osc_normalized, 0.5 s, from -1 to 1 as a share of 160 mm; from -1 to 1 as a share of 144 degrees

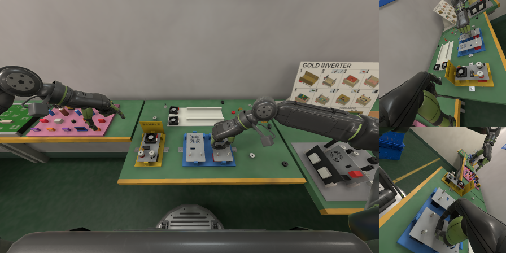R 372 -121 45, 0 1 -100, -1 100 1, 13, tips 15 26 125, 15 65 126, 7 43 68, -10 41 60, -22 41 54. L 419 304 146, 0 0 -100, -58 82 0, 59, tips 15 4 124, 15 -97 125, 7 -44 74, -10 -40 66, -21 -39 59. Base. Head 0 50. Camera 98 1 500, 64 0 -77, 0 -100 0

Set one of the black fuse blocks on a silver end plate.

[0.000, 0.000, 0.000, 0.000, 0.000, 0.000, 0.37, -0.001, -0.083, 0.003, -0.003, 0.098, -0.001, 0.001, 0.000, 0.008, 0.001, -0.001, 0.010, -0.003, 0.000, 0.010, 0.000, 0.000, 0.000, 0.000, 0.000, 0.000, -0.24, 0.000, 0.000, 0.000, 0.000, 0.000, 0.000, 0.000, 0.000, 0.000, 0.000, 0.000, 0.000, 0.000, 0.000, 0.000, 0.000, 0.000, 0.000, 0.000, 0.000]
